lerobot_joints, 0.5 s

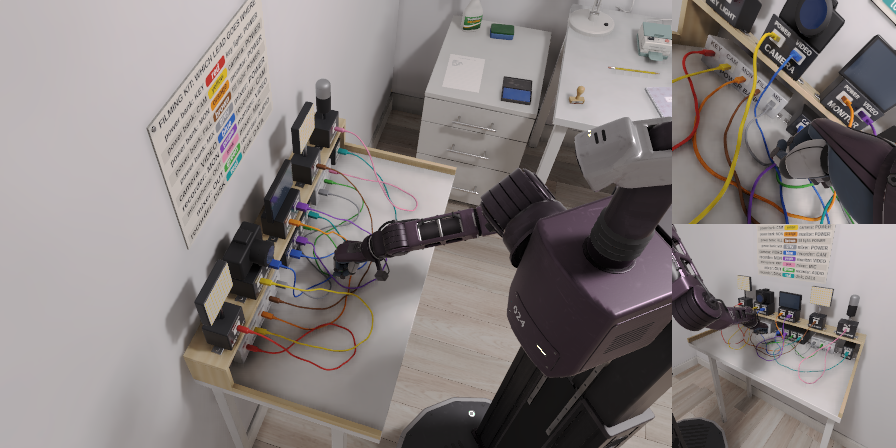R joints -38 23 25 100 13 -31 36, 252 -450 838, 15 -3 -99, 77 -63 13, 0, tips 29 55 85, 17 35 54, 5 34 54, -8 31 50, -19 31 46. Torso joints 824. Base. Camera 556 296 2048, -22 -58 -78, -93 36 0
{"j1.pos": -37.7, "j2.pos": 23.5, "j3.pos": 25.0, "j4.pos": 99.9, "j5.pos": 12.6, "j6.pos": -31.3, "j7.pos": 35.8, "grip.pos": 0, "thumb_x.pos": 29.2, "thumb_y.pos": 54.8, "thumb_z.pos": 85.2, "index_x.pos": 17.1, "index_y.pos": 35.3, "index_z.pos": 53.5, "middle_x.pos": 4.5, "middle_y.pos": 34.1, "middle_z.pos": 54.0, "ring_x.pos": -8.3, "ring_y.pos": 31.4, "ring_z.pos": 49.7, "little_x.pos": -18.7, "little_y.pos": 31.5, "little_z.pos": 46.3, "t1.pos": 824.2, "forward.pos": 0.0, "left.pos": 0.0, "turn_left.pos": 0.0}

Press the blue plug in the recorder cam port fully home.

{"j1.pos": -37.0, "j2.pos": 22.9, "j3.pos": 25.3, "j4.pos": 98.8, "j5.pos": 12.0, "j6.pos": -30.8, "j7.pos": 35.9, "grip.pos": 0, "thumb_x.pos": 28.2, "thumb_y.pos": 54.7, "thumb_z.pos": 85.1, "index_x.pos": 17.1, "index_y.pos": 35.3, "index_z.pos": 53.9, "middle_x.pos": 4.5, "middle_y.pos": 34.1, "middle_z.pos": 54.0, "ring_x.pos": -8.2, "ring_y.pos": 31.4, "ring_z.pos": 49.8, "little_x.pos": -18.3, "little_y.pos": 30.8, "little_z.pos": 46.9, "t1.pos": 824.2, "forward.pos": 0.0, "left.pos": 0.0, "turn_left.pos": 0.0}
